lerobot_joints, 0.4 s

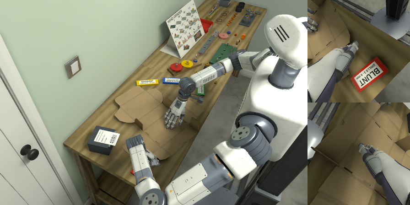R joints 39 46 -71 103 57 -64 -21, 413 -179 28, -8 -36 -93, 26 90 -36, 31, tips 55 104 74, 27 144 96, 4 155 100, -17 145 98, -40 123 85. L joints 44 47 -73 95 71 -69 -64, 440 226 33, 11 37 -92, 28 88 39, 26, tips 55 -104 74, 26 -140 101, 4 -150 106, -18 -144 98, -39 -121 88. Torso joints 874. Base. Camera 131 730 1136, 31 -61 -73, -88 -47 2
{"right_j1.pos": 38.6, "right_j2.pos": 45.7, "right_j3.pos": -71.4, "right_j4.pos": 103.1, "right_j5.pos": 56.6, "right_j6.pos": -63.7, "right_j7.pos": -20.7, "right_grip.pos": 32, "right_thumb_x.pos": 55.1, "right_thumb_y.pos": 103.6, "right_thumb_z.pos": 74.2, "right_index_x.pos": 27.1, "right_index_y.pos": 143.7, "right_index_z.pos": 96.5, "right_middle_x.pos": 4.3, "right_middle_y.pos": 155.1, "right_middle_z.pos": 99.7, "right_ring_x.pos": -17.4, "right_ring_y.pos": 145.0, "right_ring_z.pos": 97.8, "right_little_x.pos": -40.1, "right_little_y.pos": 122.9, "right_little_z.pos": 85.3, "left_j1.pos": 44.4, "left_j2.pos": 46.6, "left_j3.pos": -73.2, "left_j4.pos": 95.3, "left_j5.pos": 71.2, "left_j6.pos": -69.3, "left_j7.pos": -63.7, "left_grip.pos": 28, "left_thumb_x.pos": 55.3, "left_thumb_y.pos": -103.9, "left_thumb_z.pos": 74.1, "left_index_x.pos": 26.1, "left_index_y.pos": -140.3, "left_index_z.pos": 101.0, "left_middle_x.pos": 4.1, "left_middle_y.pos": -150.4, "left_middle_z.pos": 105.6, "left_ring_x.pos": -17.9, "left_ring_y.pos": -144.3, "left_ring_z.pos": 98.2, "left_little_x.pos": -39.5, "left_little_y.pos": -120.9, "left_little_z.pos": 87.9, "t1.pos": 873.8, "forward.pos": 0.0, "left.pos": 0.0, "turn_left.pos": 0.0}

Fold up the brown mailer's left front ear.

{"right_j1.pos": 39.8, "right_j2.pos": 42.6, "right_j3.pos": -73.5, "right_j4.pos": 99.2, "right_j5.pos": 54.3, "right_j6.pos": -69.5, "right_j7.pos": -18.3, "right_grip.pos": 17, "right_thumb_x.pos": 54.7, "right_thumb_y.pos": 103.8, "right_thumb_z.pos": 74.3, "right_index_x.pos": 27.0, "right_index_y.pos": 143.8, "right_index_z.pos": 96.4, "right_middle_x.pos": -1.6, "right_middle_y.pos": 124.1, "right_middle_z.pos": 123.8, "right_ring_x.pos": -18.3, "right_ring_y.pos": 144.9, "right_ring_z.pos": 97.4, "right_little_x.pos": -40.0, "right_little_y.pos": 122.3, "right_little_z.pos": 85.1, "left_j1.pos": 35.9, "left_j2.pos": 42.7, "left_j3.pos": -63.5, "left_j4.pos": 71.1, "left_j5.pos": 103.4, "left_j6.pos": -67.1, "left_j7.pos": -100.7, "left_grip.pos": 29, "left_thumb_x.pos": 55.4, "left_thumb_y.pos": -103.9, "left_thumb_z.pos": 74.2, "left_index_x.pos": 27.1, "left_index_y.pos": -142.9, "left_index_z.pos": 97.2, "left_middle_x.pos": 4.9, "left_middle_y.pos": -154.4, "left_middle_z.pos": 100.2, "left_ring_x.pos": -17.9, "left_ring_y.pos": -145.2, "left_ring_z.pos": 97.2, "left_little_x.pos": -40.0, "left_little_y.pos": -122.8, "left_little_z.pos": 85.2, "t1.pos": 872.6, "forward.pos": 0.0, "left.pos": 0.0, "turn_left.pos": 0.0}
